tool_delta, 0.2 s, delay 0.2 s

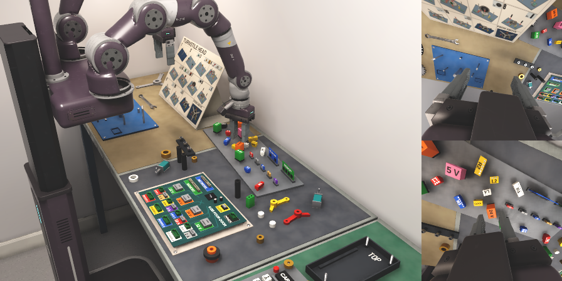R 79 768 1424, 0 100 0, 82 0 -58, 34. L -195 557 1689, 0 100 0, 51 0 -86, 94. Base. Camera 846, -1 48 88, 100 3 0

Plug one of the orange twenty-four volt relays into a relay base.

R500500533500500502500 L500500500 B500500500
